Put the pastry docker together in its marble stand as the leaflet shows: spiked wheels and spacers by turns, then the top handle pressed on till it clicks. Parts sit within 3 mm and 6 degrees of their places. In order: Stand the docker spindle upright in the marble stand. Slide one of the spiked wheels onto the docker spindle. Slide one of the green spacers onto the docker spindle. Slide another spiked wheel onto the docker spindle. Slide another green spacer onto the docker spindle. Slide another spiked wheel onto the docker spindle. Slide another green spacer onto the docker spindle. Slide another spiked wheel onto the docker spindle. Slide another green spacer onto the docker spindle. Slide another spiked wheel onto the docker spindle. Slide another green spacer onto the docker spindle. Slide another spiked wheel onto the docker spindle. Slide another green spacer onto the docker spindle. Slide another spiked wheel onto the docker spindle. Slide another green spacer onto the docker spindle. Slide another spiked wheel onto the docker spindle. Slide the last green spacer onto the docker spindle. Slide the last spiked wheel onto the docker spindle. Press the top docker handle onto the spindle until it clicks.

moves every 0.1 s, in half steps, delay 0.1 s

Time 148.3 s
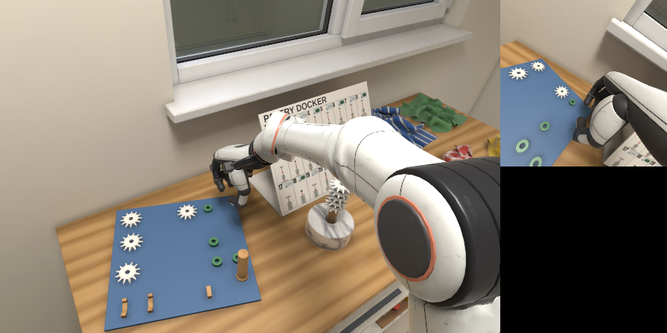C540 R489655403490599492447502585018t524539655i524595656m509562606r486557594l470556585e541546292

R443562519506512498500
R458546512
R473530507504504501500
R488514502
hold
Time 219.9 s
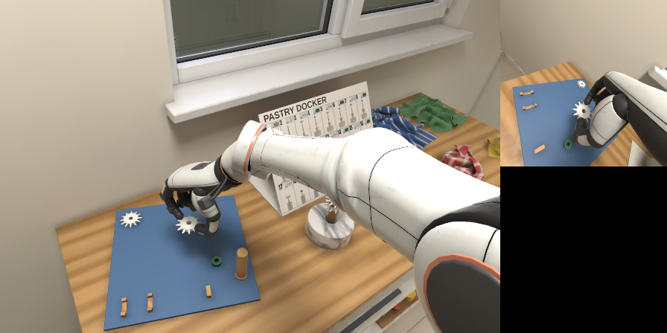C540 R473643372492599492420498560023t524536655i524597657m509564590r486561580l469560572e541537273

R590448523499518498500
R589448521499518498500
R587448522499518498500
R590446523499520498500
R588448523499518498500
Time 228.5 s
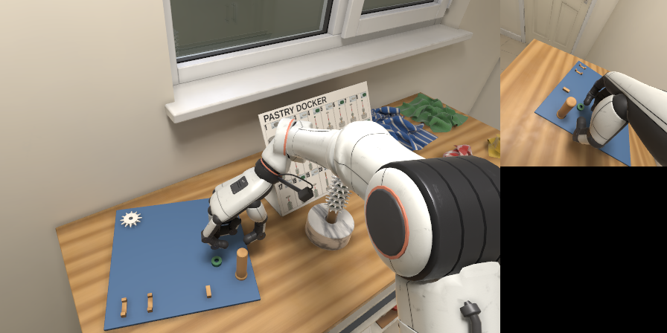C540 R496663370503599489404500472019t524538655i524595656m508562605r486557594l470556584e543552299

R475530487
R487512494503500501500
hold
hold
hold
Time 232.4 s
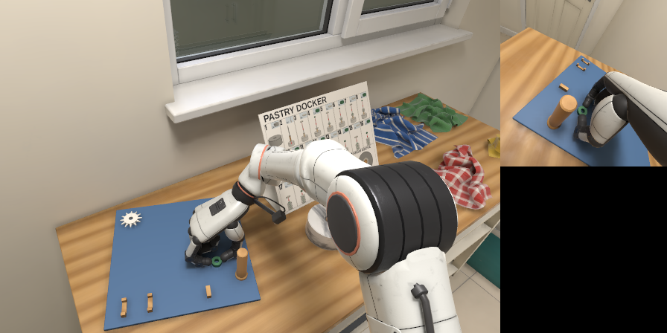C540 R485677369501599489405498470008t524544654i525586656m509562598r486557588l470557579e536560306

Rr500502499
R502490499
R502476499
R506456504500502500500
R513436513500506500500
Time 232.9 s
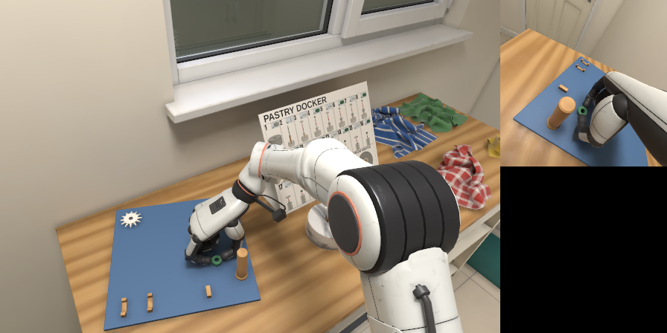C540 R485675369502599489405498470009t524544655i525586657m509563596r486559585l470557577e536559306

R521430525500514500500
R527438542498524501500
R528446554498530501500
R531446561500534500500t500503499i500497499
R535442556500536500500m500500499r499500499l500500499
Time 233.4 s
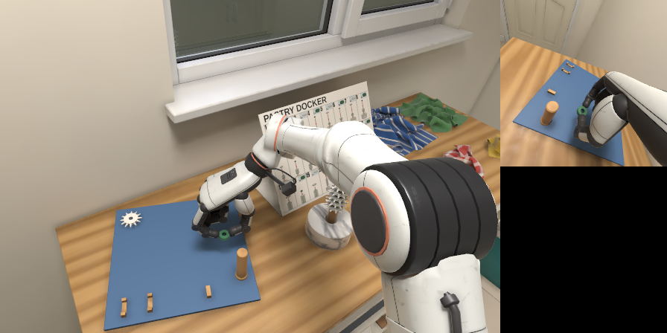C540 R491657380499599488401498490009t524544655i525586657m509563596r486559585l470557577e542555302

R539442546500534500500t500504498m500500498r499501498l500501498
R541442535500534500500i501496498m500501496r499501497l500501497
R544442523502536499500r500501497
R550444511502536499500t501505499i501495498m500501496r500501497l500501497
R551444502500534500500r500501497
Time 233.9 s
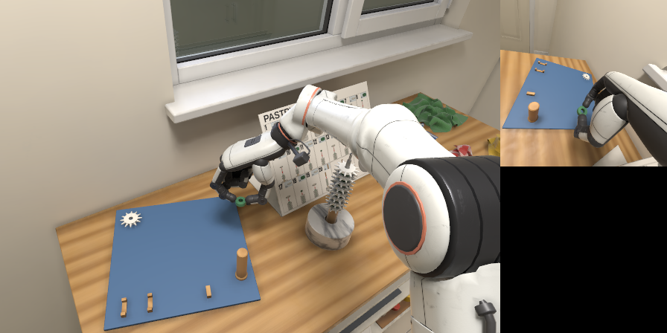C540 R501643391495599488402498521009t524544654i525586657m509563592r485560583l469558575e547550298

R554444497499534498500
R555444494501534497500
R554442492501534497500
R554442492499534498500
R554442492499534498500
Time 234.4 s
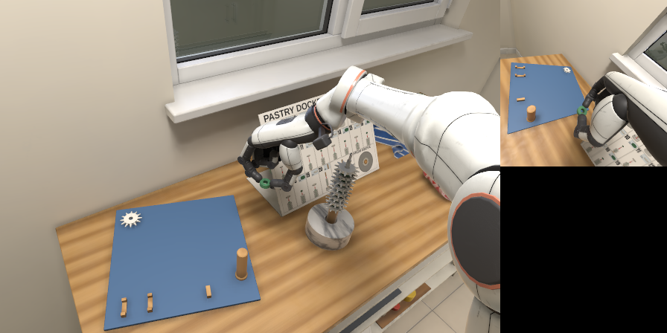C540 R515628391492599490415498552009t524545655i525586657m509564590r486560580l469559573e552541284

R555444494499534498500
R554444492499534498500
R554444492499534498500
R559444495499534498500
R567448499499532498500
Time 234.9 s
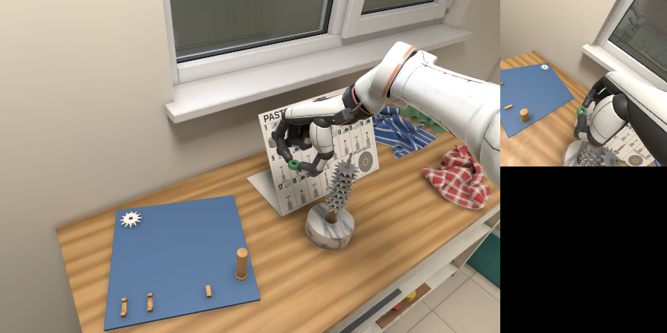C540 R532611389489599493440499580009t524545655i525586657m509564590r486560580l469559573e555534268

R578460508499526498500
R589480519499514498500
R593496526499506498500
R592502528t500504498
R575504523500500500500t500505498
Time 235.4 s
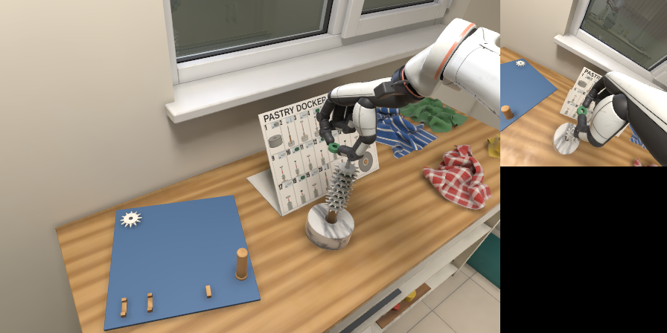C540 R553604394488599495454499589009t524545655i525586657m509564590r486560580l469559573e558535269

R554504518
R528502509r500501499
R511500501m500500499
R501498497t500504499
Rt500503499i500497499m500500502r500500501l501499501
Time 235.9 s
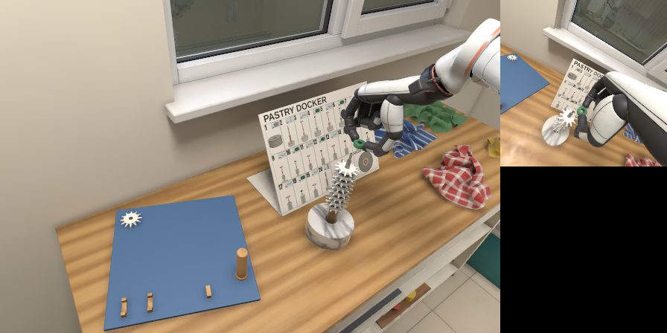C540 R565605398488599494454500589009t524545655i525586657m509564589r486561579l469559572e563538276

Ri500498499m500499504r500499503l501499503
Rm500499505r500498504l501498504
Rm500499504r500499504
R499498496
hold
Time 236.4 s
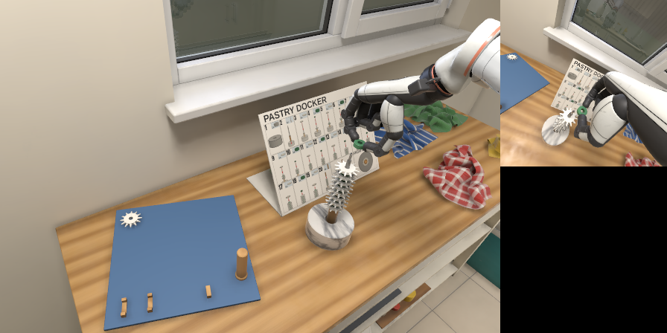C540 R565605398488599495454500589008t524545655i525586657m509563594r486559584l469557576e563538276

hold
R499498498m500500502r500499501l501500501
hold
R497500497
R487502492497500499500
R477506487497500497500
R482514489
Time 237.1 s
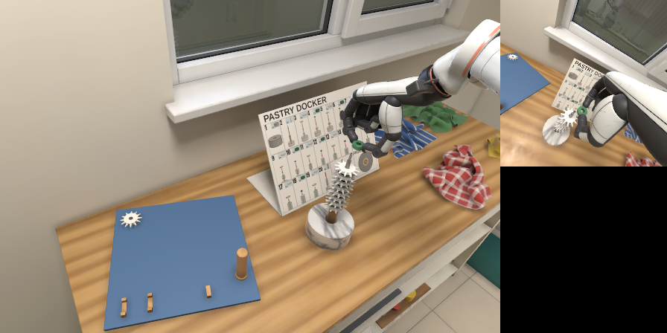C540 R564606397489599494454500589008t524545655i525587657m509562597r486559586l470557577e562537275

R492520494
R499524498498500501500
R499524498
R499524498
R499518496
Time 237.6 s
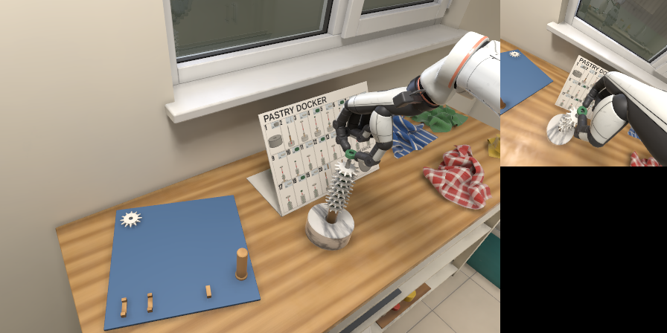C540 R561612396490599492454502589008t524545655i525587657m509562597r486559586l470557577e561537275

R501510496
hold
hold
hold
R500506500
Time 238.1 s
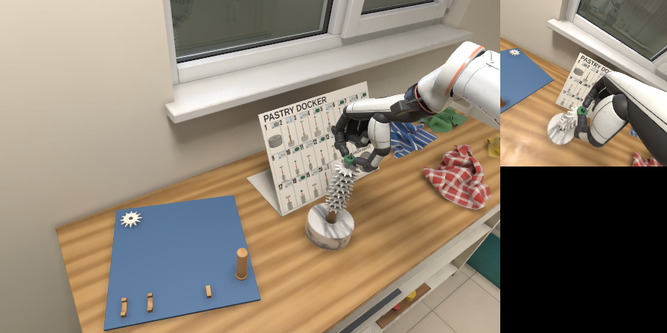C540 R561615396490599492454502589008t524545655i525587657m509562597r486559586l470557577e561537275

R500514500
R499518498
R499514498502500499500t500502499
R499508498t500501500i500499500
Rt500499500i500501500
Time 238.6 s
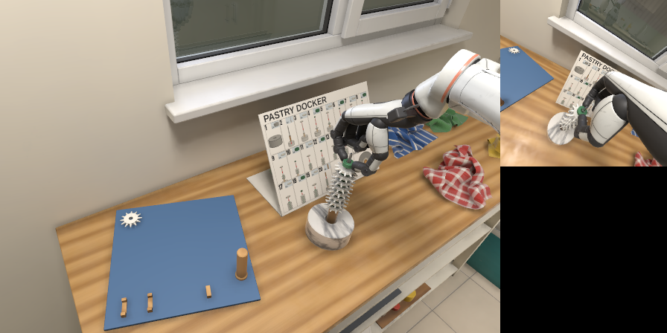C540 R561618396490599492454502589008t524545655i525587657m509562597r486559586l470557577e562537276

Rt500499500i500502500
Rt500498500i500502500
Rt500497500i500502500
Rt500494500i499506500m500500501r500500501l500500501
Ri499506500m500499505r500500503l500499502
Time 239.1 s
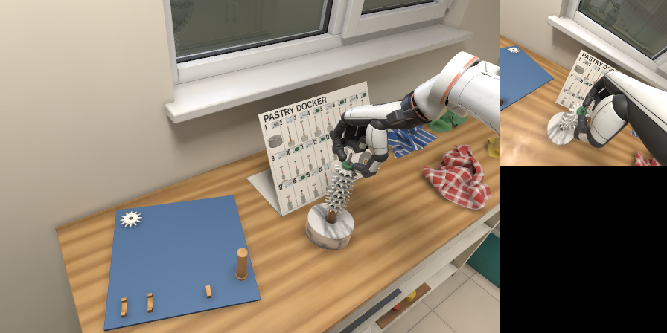C540 R561619396490599493454502589012t524542655i525589657m509562597r486559586l470557577e562537276

Rt500497500m500499506r500498504
Ri500502499m500500506r500498505l500500502
Rr500499504l501500502
Rm500500502r500500503l501500502
Rr500500502l500500502
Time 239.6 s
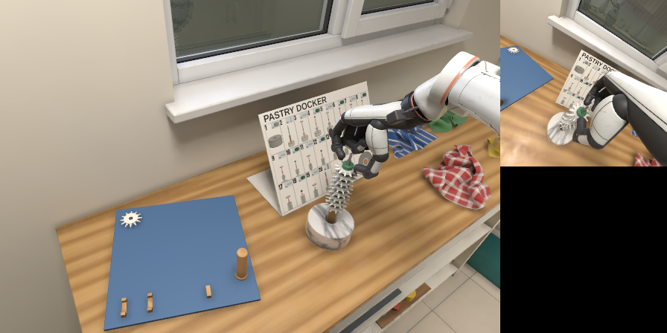C540 R561619396490599493454502589020t523538655i524595656m509562604r486557592l470556581e562537276

Rm500500501r500500502l500500503
hold
hold
R513486502t500494500i499506500l501499501
R527476510t499492505i498508505
R538474519
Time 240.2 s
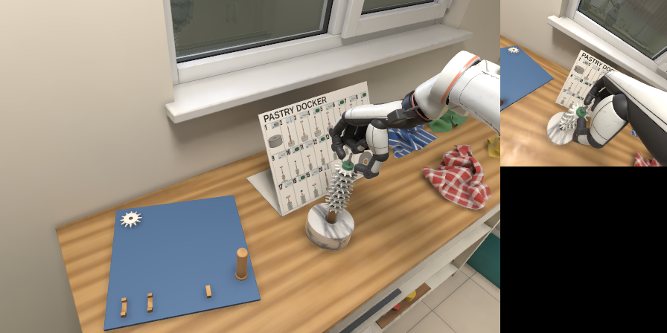C540 R563617397490599493454502589024t523535655i524598656m509562605r486557594l470556584e562538277

R537478523
R512476517500504500500
R475472506500506500500
R439464499502506499500
R417462496502508499500
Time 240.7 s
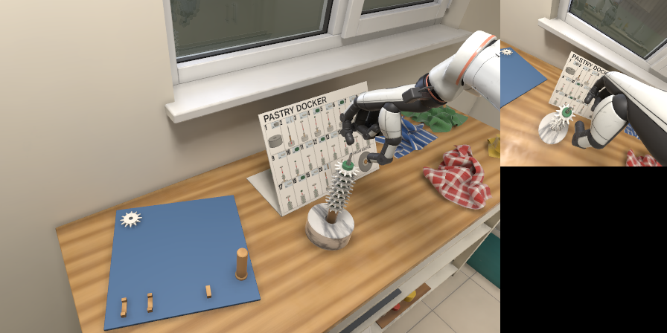C540 R566611402489599493456502590032t523530660i522604661m509562605r486557594l470555585e564539280

R405462494502510499500
R401462493501510497500
R397468494502510499500
R397482494500510500500
R399498494500510500500
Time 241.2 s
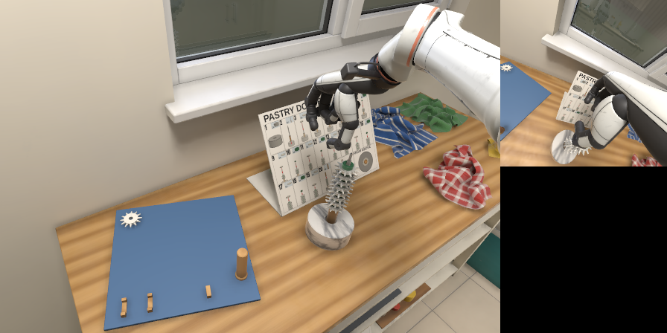C540 R541601401490599495465502594032t523530660i522604661m509562605r486557594l470555585e555536272

R399510494503510501500
R399526494503510501500
R403538494502508499500
R410548494500508500500
R412552496501508502500
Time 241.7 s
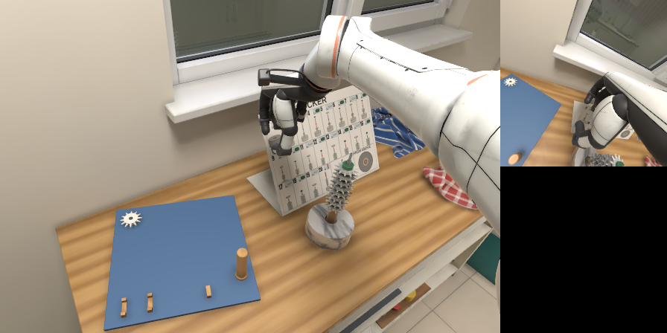C540 R513606399490599496474502596032t523530660i522604661m509562605r486557594l470555585e548535269

R412556496503510501500
R414556495503510501500
R411558494501508502500
R414556495503508501500
R414556495503508501500
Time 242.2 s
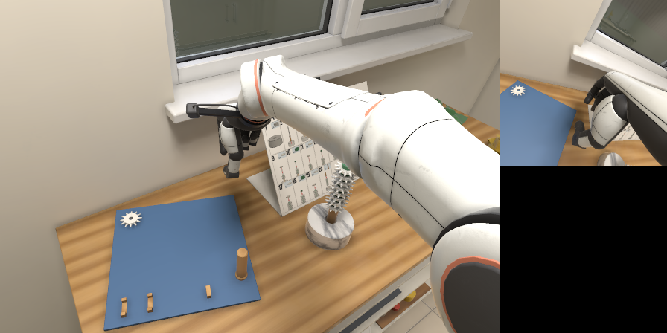C540 R488622398490599496482502598032t523530660i522603661m509562605r486557594l470555585e541537274

R416554494502508499500
R414556495502510499500
R412556496503510501500
R414556495501508502500
R417554496501508502500
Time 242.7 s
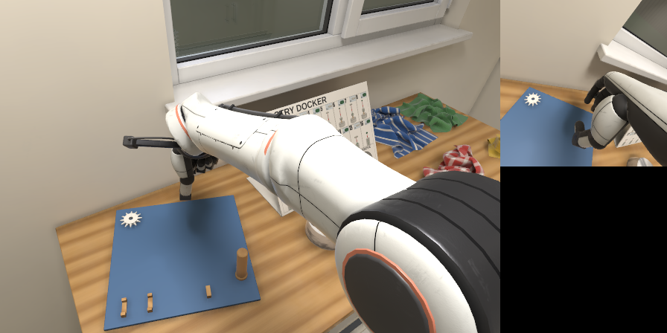C540 R463638397490599498491501600032t523530660i522603661m509562605r486557594l470555585e529543281

R414556495503510501500
R416556494503510501500
R414556495503508501500
R417554496502508499500
R421554497500506500500
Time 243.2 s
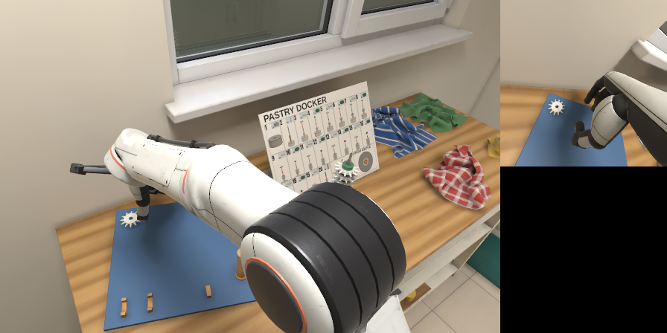C540 R439654396490599500499500600032t523530660i522603661m509562605r486557594l470555585e513555289

R430554498501504502500
R449544498
R470528499503502501500
R487510500
hold
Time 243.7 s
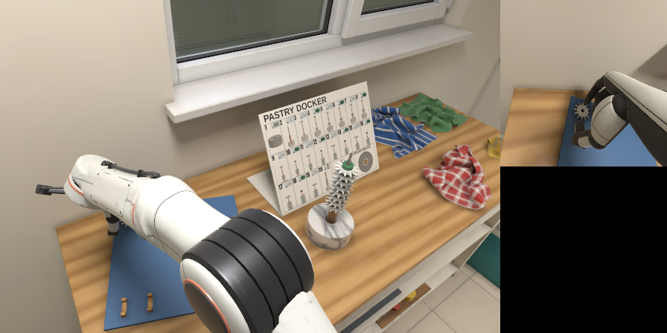C540 R421667395491600500503500600032t523530660i522603661m509562605r486557594l470555585e501568294

hold
hold
hold
hold
R504496501
R506496500
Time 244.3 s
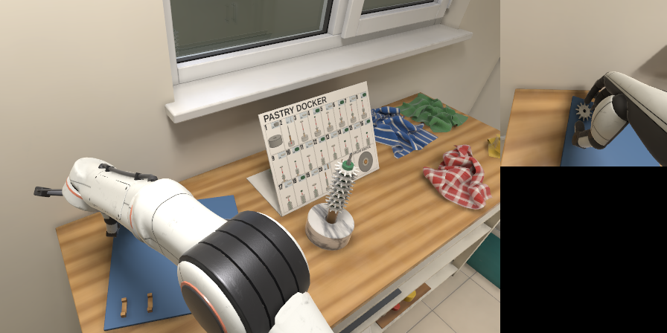C540 R421668395490600500504500600032t523530660i522603661m509562605r486557594l470555585e501568294

R504496501
hold
hold
hold
R511508509
R520518521501500502500
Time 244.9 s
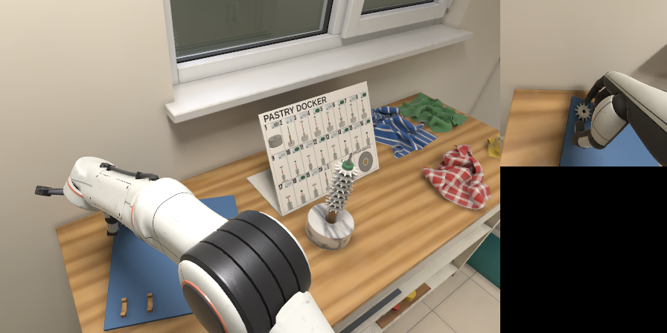C540 R421668396490599501504500600032t523530660i522603661m509562605r486557594l470555585e501569294

R523524524
R520524521
R510522511
R505520503500502500500t501503495i501498495
R504514499t500502498i500498499r500500499
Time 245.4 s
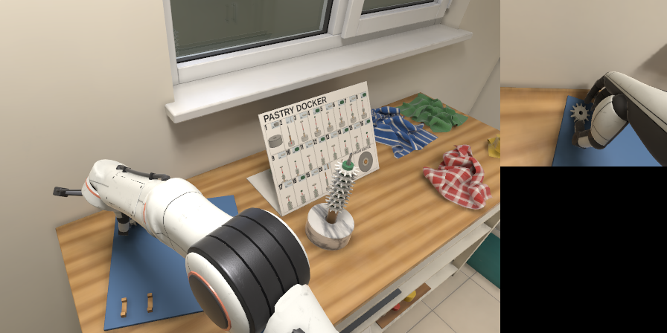C540 R425674401489599500504500600032t523530660i522603661m509562605r486557594l470555585e502572297

R501510497t500504498i501496499m500500497r500501497l500501497
R502504499t499499501i500499500m499500500r499500500l500501500
Rt500501500i501498498m500500499r500500499l500500499
Rt500502500i500498498m500500497r500501497l500500498
Rt500503499i500497498m500500495r500500496l501501496
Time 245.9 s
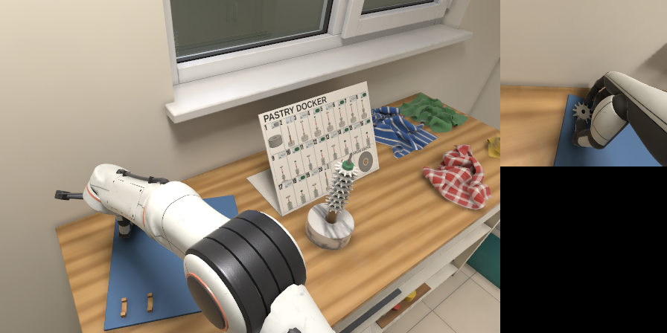C540 R425677401489599500504500600027t523532657i523600658m509562604r486557593l470556584e501573298

Rt501505497i501495498r500500496
Rt501505497i501495498m500500496r500500496l501501497
Rm500500496r500501496l501501497
Rt501506498i501494499m500500496r500501496l500501497
Rm500500496r500501496l500501497
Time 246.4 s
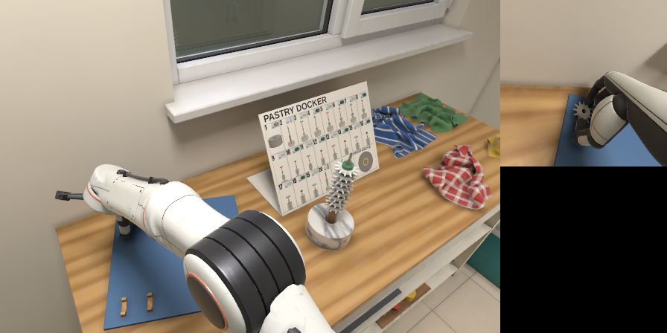C540 R425677401489599500504500600023t523535655i524597656m509562597r486558587l470557578e501573298

Rm500500496r499501496l500501497
R501498497t501507498m501500496r499501496l500501497
R503484497m501501496l500501497
R508466497r500502498
R517442501501498502500m500502498
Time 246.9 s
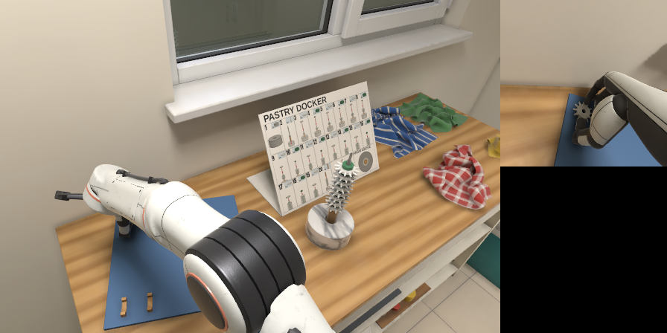C540 R425676401490599500504500600023t524536655i524597657m509562591r486559581l469559573e501572298

R532432500500496500500t500504499i500496499r500502499
R556432498500492500500m500500502r500501501l501499501
R579442497498486501500t500503499i500497499m500499504r500500502l501499503
R594446498498484501500t501504499i501496499r500499503
R594448498500484500500
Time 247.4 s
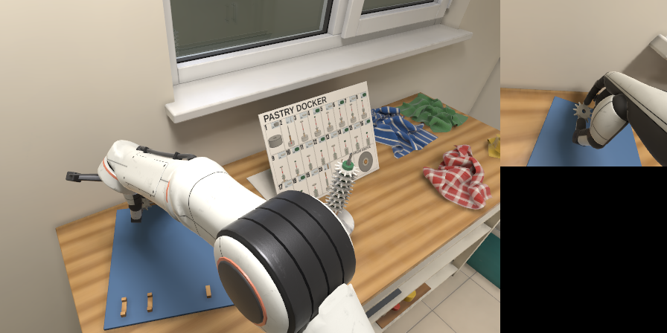C540 R437660401489599500498499600023t523536655i524597657m510563591r486561581l469559573e511559293

R592448497500484500500t501505498i501495498m500500499r499500500
R592446497498484501500t501506498i501494498m500500498r499501498l500500498
R594446498498484501500t501507498m500501497r499501497l500501498
R595448500498484501500i501493497r500501497l500501498
R594448498499484498500
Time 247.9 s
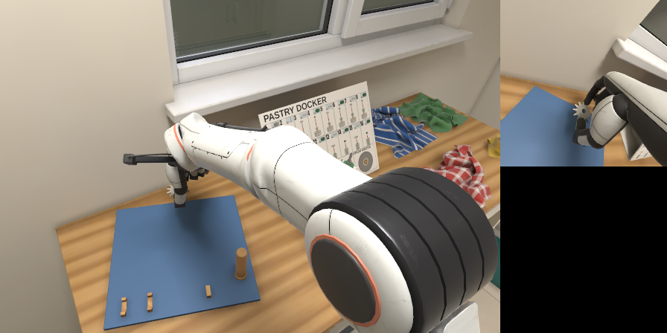C540 R462646401489599499482499598023t523536655i524597657m510563591r485560581l469559574e528546286

R594446498499484498500m500500499
R594446496497484499500
R592448499498484501500
R594448498498484501500
R594448498497484499500
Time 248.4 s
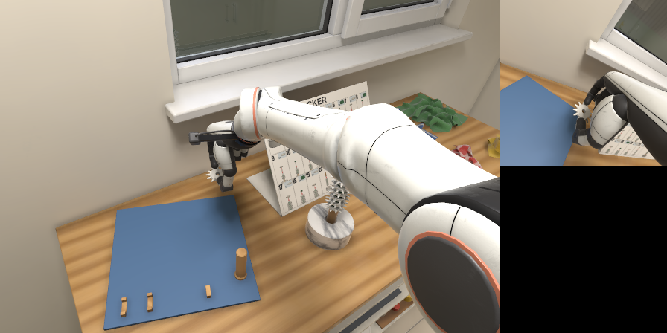C540 R488632401489599498467499594023t523535655i524597657m510564589r486561580l469559573e541539278

R592448499499484498500
R592450497500484500500
R594448498498484501500
R592448499497484499500
R594448498497484499500
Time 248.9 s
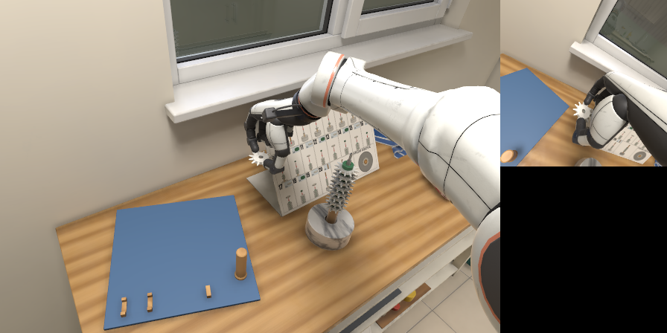C540 R513618401489599497453498588023t523535655i524597657m510564589r486561580l469559573e550537275

R594450496497484499500
R596456497497486499500
R601464498497488499500
R602478496497492499500
R602492496497496499500
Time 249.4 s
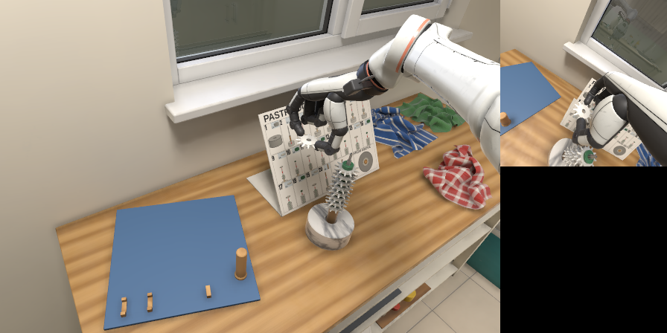C540 R540605401490599495441498581023t523535655i524597657m510564589r486561580l469559573e557538277

R601502498
R594506498
R570506496
R545502496
R522500497t501506498i501494498l500500499
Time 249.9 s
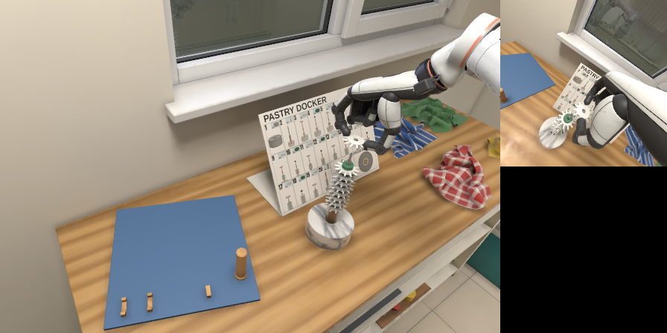C540 R566605400490599495440499580023t523535655i524597657m510564589r486561580l469559573e565541282

R506498498t500504499i500496499l501500500
Ri500497499m500499502r500500502l501499502
Rm500499504r500499503
Rr500499503l501499503
Rm500500503r500499502l501499502
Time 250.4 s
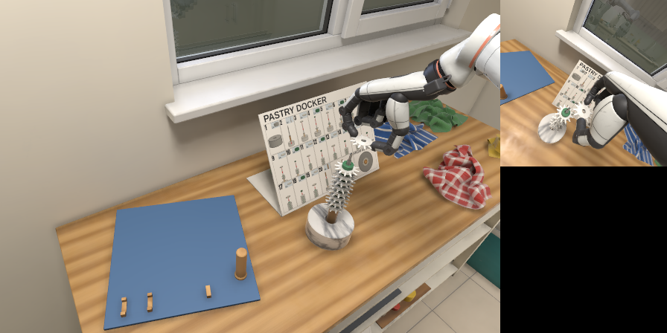C540 R568605400491599494440499580023t523536655i524597657m510563591r486560582l469559574e566541283

R499500496
R497500497
R497498497
hold
hold
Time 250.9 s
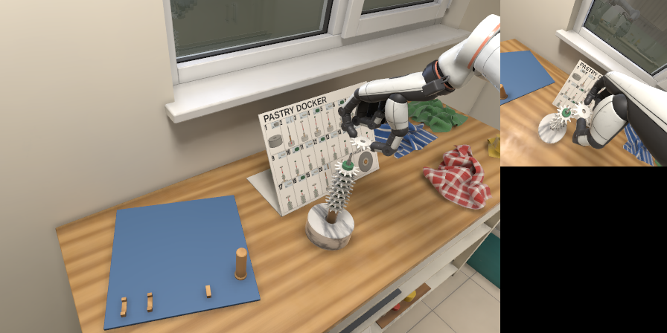C540 R567606400491599494440499580023t523536655i524597657m510563594r486559584l469558576e566541282

R487500487502498499500
R474500479
R468502475504500501500
R473506477
R484512484
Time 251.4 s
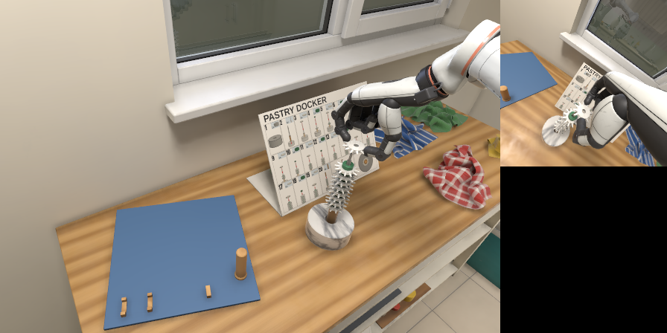C540 R562607397491600496440497580023t523536655i524597657m510563594r486559584l469558576e563538278

R496520493
R499524498
R499522498
R499520498
R501518497
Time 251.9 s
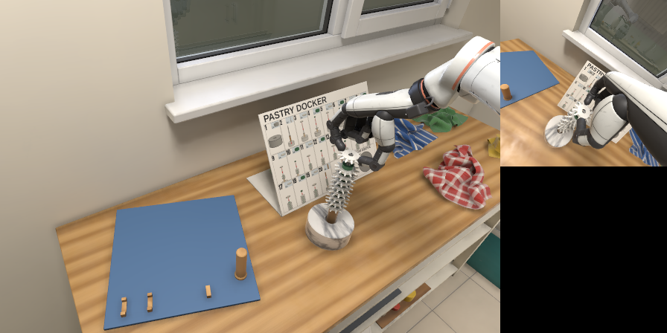C540 R561612395491600496440498580023t523536655i524597657m510563594r486559584l469558576e562538276

R501510497
hold
hold
R499504498
R499510498499500498500m500500501r500500501l500500501
R499508498t500501501i500499501m499499503r500499503l501499502
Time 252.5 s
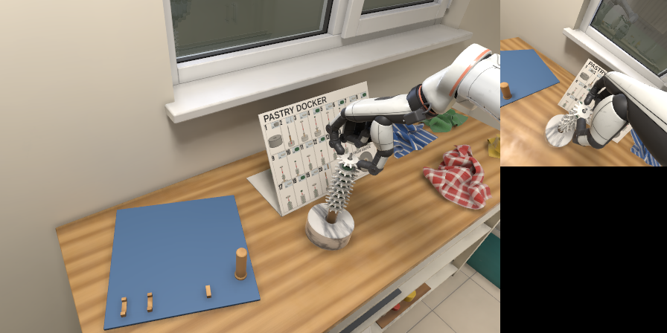C540 R561615395491600496440497580023t523536655i524597657m510563594r486559584l469558576e563538276

Rt498498503i499504504m499499508r500501505l500500504
Rt499494505i498507505m499500509r499501505l500500505
Rt499493504i498508504m500500508r499501505l500500504
Rt498495503i499506503r500500503
Ri500502501r500499502l501500502
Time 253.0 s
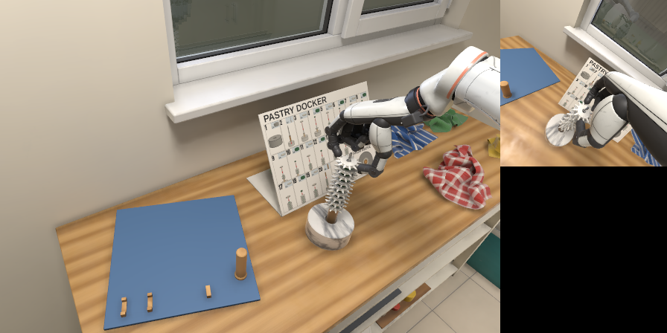C540 R561616395492600496440498580030t522531659i522603662m508562604r485560590l469557581e562538277

Rt498499501l501499502
Rt500500501r500499501
Rt502500500r500499501
Ri500499500r500499501l501499501
R502496499r500499501
